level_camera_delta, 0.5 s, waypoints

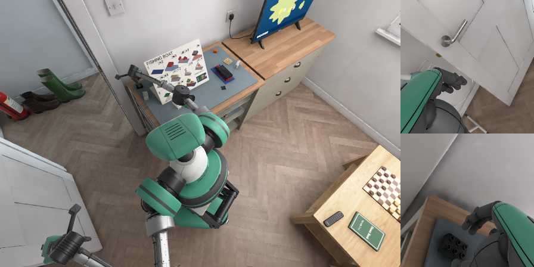R -410 993 930, 7 100 3, -35 0 94, 48, tips 15 15 125, 23 78 126, 7 78 126, -10 40 66, -21 39 60. L -444 789 -45, 0 100 -1, 100 0 8, 96, tips 15 12 123, 21 -106 124, 4 -106 125, -13 -107 122, -28 -104 102. Base. Camera 1054, 4 88 46, 100 -4 0

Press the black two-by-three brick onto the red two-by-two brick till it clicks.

R499529498500500500501t500500500l500500500 L500500500 B500500500
